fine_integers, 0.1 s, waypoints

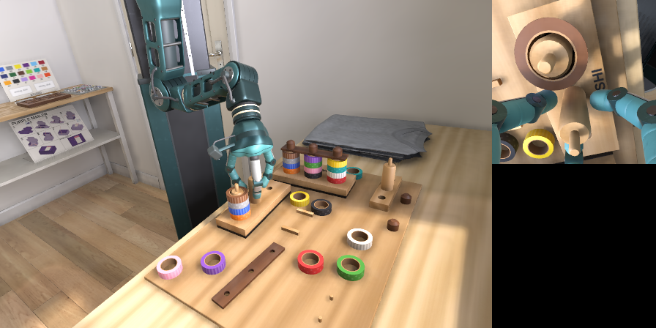R 312 97 72, 0 0 -100, -99 13 0, 38, tips 0 -27 152, 24 14 152, -24 14 152. Base. Camera 893 -65 436, -87 22 -45, 29 95 -10
31183,9663,7191,20702,-23618,-9,3787,0,-2718,15245,2358,1361,15229,-2364,1365,15230,0,0,0

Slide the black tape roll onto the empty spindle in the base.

31201,9661,7220,20750,-23676,-71,3862,0,-2745,15253,2355,1344,15251,-2375,1356,15234,-30,0,9
